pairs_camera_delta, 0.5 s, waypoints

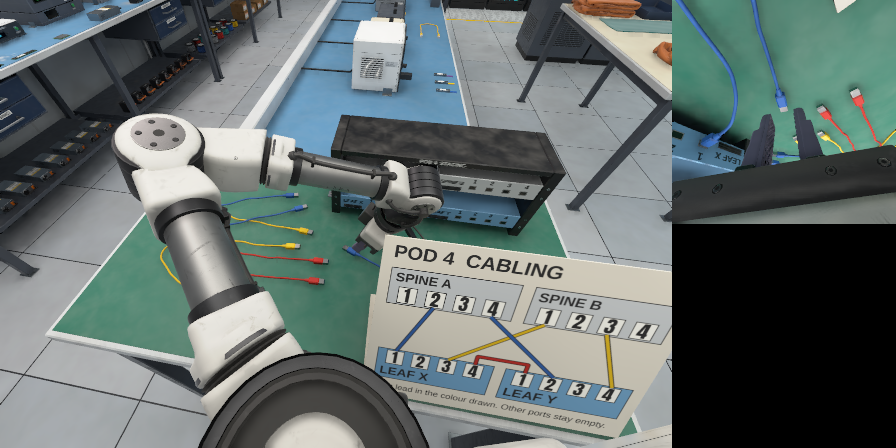R 58 41 651, -35 42 84, -53 65 -54, 24. Base. Head -10 50. Camera 591, 0 -64 -77

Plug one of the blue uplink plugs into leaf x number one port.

position x=+9 y=-42 z=+3 rotation rx=+0.3 ry=+19.8 rz=+24.1 | base forward=+0 left=+0 turn_left=+0.0
